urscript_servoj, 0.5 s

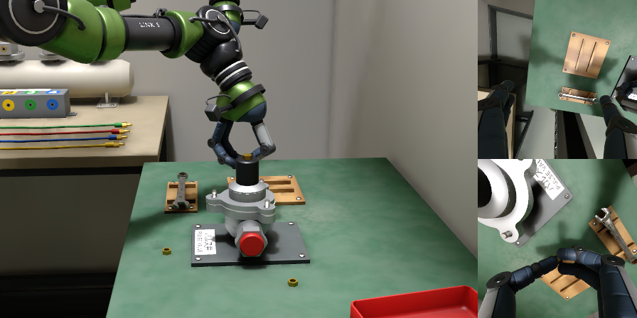R joints -44 5 79 -40 -79 -94, 436 21 93, 1 1 -100, -80 59 0, 0, tips 0 -8 129, 12 8 131, -12 7 131. L joints 13 -6 110 42 -105 95, 418 224 204, 0 -1 -100, 11 -99 1, 126, tips 0 75 145, 12 -74 147, -12 -74 147. Torso joints 815. Base. Camera 366 -1021 457, 6 95 -32, 100 -6 0
servoj([-0.7593, 0.0905, 1.3815, -0.7023, -1.3729, -1.6328]) # right
rq_move(255) # right
set_thumb([0.000, -0.008, 0.129]) # right
set_index([0.012, 0.008, 0.131]) # right
set_middle([-0.012, 0.007, 0.131]) # right
servoj([0.2208, -0.1110, 1.9284, 0.7279, -1.8276, 1.6506]) # left
rq_move(0) # left
set_thumb([0.000, 0.075, 0.145]) # left
set_index([0.012, -0.074, 0.147]) # left
set_middle([-0.012, -0.074, 0.147]) # left
set_torso([0.815])
set_base([0.000, 0.000, 0.0000])

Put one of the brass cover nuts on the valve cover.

servoj([-0.5965, 0.0469, 1.4966, -0.6866, -1.4006, -1.7239]) # right
set_thumb([0.000, 0.001, 0.123]) # right
set_index([0.012, 0.000, 0.126]) # right
set_middle([-0.012, 0.000, 0.127]) # right
set_middle([-0.012, -0.073, 0.147]) # left
set_base([0.000, 0.000, 0.0004])
